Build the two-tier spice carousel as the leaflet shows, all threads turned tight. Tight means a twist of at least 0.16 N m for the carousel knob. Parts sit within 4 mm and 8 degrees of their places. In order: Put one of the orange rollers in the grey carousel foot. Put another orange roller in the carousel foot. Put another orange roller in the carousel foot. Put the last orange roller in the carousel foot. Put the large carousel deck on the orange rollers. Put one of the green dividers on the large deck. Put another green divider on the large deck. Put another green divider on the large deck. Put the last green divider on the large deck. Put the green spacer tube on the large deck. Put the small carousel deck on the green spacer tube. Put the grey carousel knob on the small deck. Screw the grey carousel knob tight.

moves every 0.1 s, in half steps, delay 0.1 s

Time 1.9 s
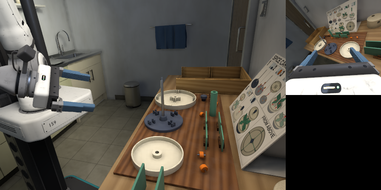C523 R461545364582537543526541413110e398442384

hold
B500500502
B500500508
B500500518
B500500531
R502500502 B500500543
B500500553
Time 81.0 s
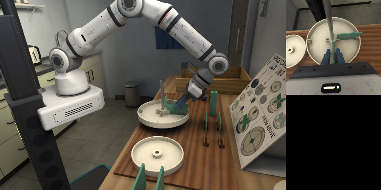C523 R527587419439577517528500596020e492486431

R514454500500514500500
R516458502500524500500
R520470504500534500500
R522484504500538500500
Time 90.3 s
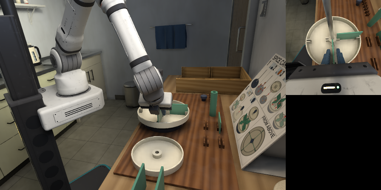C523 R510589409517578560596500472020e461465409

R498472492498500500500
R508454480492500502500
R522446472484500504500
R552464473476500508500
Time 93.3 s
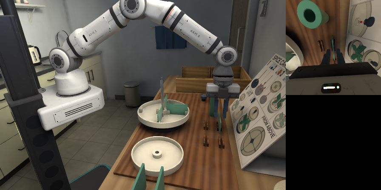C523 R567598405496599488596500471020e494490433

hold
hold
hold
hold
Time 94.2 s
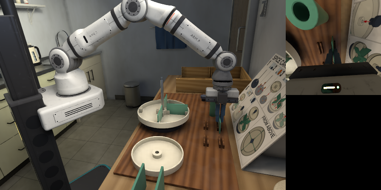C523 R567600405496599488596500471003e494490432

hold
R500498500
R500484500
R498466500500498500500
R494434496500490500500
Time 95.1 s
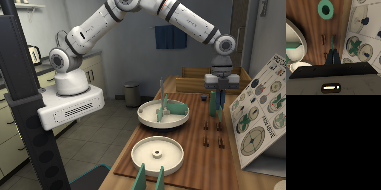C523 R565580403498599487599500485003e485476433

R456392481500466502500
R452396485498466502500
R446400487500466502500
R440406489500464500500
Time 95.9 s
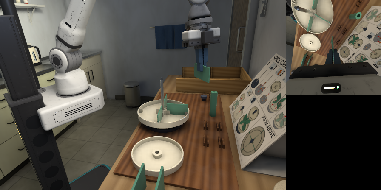C523 R542542398504599488594500534003e456449437

R410460519500462502500
R408484529502462502500
R409506537502460502500
R413532543500460500500
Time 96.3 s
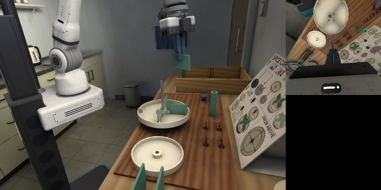C523 R524536403507599490581500558003e439440443

R421550545500462500500
R433566547500462500500
R443578549500462502500
R453588549500464502500
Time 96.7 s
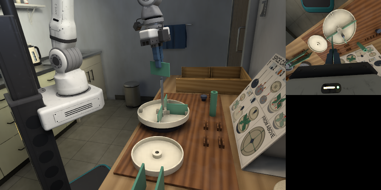C523 R509546412510599492563500578003e431438447

R461594549502466500500
R469600546502466500500
R475602542500466500500
R484590536500472500500
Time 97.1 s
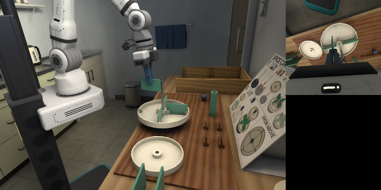C523 R501566421511599495542500591003e437439446

R490572526500478500500
R496552516500484500500
R498536510500490500500
R500520504500494500500
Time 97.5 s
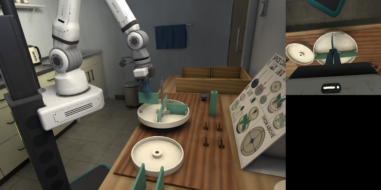C523 R500579426511599496528501596003e446443444

R500508502
R500502500
hold
hold
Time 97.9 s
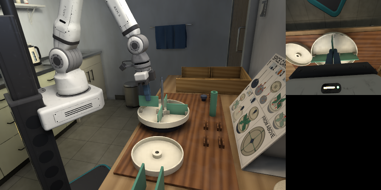C523 R499581427512599496526501596003e447443444

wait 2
R500506500502502500500
R498512500
R498518500
R500520500
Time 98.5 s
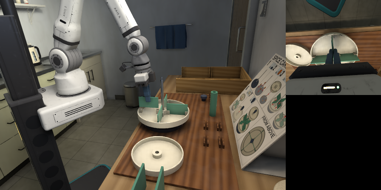C523 R499584427511599497527500596003e448444443

R500524500
R500526500
R500526500
R498530500
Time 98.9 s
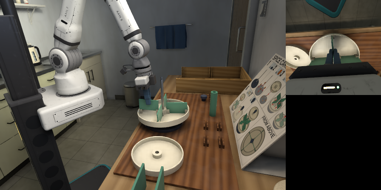C523 R500586427510599497527500596003e451445442

R496526502
hold
hold
R492508504
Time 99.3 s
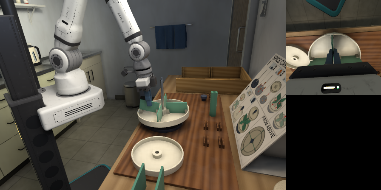C523 R500588426511599497528500596003e453446442

R492498502
R492484502
R496472502
R500470500
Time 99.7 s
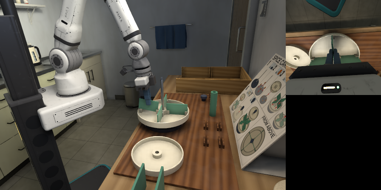C523 R499586427512599497527500596003e451446442

R500476500
R500486500
R500494500
hold
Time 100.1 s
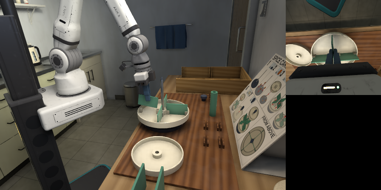C523 R499581427512599497527500596003e447443444

hold
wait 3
R500498500
Re490504504
Re482510506
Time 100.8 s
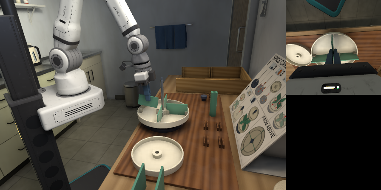C523 R499581427511599497527500596003e447443444

R500498500e474516510
Re468520512
Re466524512
R500500500e464528512
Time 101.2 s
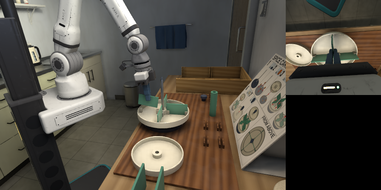C523 R500581427512599497527500596003e440448446

Re468528512
Re472524510
R500500500e478520508
Re486514504
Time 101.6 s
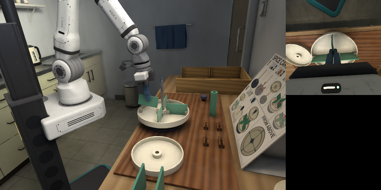C523 R500581427512599497527500596003e435452448

hold
hold
hold
hold
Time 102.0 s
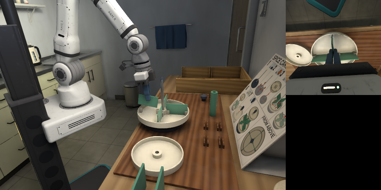C523 R500581427512599497527500596003e434453448

hold
R500504500498502494500
R502506500496502488500
R502508500494502482500
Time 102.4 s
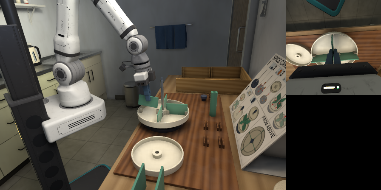C523 R500582427514599496528500596003e434453448

R502508500494500482500
R500508498496500484500
R500506498498500488500
hold
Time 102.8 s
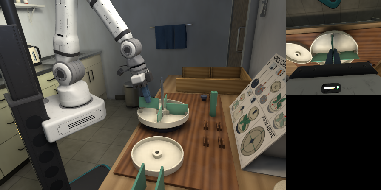C523 R500583426525597493528500596003e431453449

hold
hold
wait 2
R502504502
R502508502498500500500
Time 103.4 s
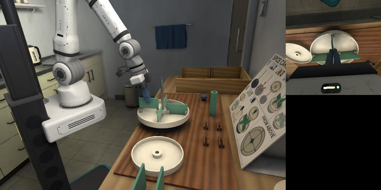C523 R500584426527596493528499596003e431453449

R502512502
R500516500
R500522500
R500526500
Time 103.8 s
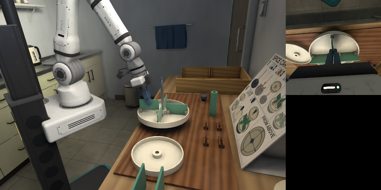C523 R500587427527596492528500596003e435454448

R500522500
R498516500
R498508500
hold
